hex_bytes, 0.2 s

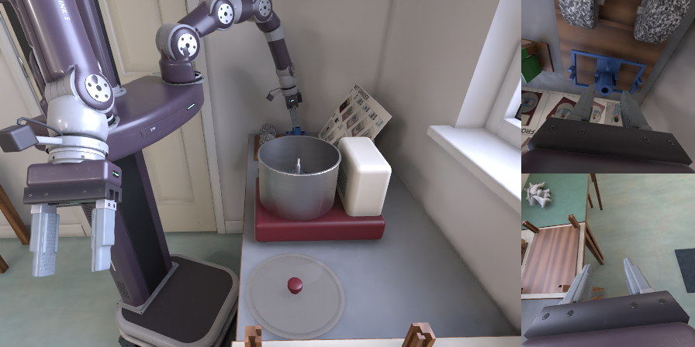R -234 278 244, 7 71 -70, -99 0 -10, 56. L 142 503 1242, 21 98 1, -1 -1 100, 47. Base. Camera 628, -1 53 85, 100 2 0

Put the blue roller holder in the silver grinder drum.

8008008008008008006887C07DD851800800800810800800800
